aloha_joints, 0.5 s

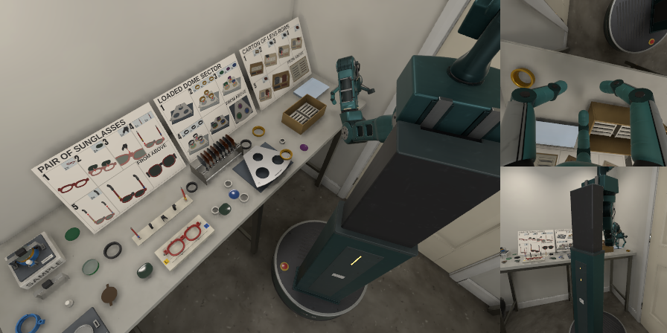R joints -26 31 97 -39 -108 -130, 518 141 81, -1 0 -100, -72 69 1, 60, tips 0 -38 152, 33 19 152, -33 19 152. Torso joints 677. Base. Camera -548 277 965, 55 16 -82, 30 -95 2
[-0.454, 0.542, 1.698, -0.684, -1.886, -2.262, 0.40, 0.000, -0.038, 0.152, 0.033, 0.019, 0.152, -0.033, 0.019, 0.152, 0.677, 0.000, 0.000, 0.000]

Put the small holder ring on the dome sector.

[-0.312, 0.867, 1.016, -0.678, -1.649, -1.961, 0.40, 0.000, -0.038, 0.152, 0.033, 0.019, 0.152, -0.033, 0.019, 0.152, 0.677, 0.000, 0.000, 0.000]
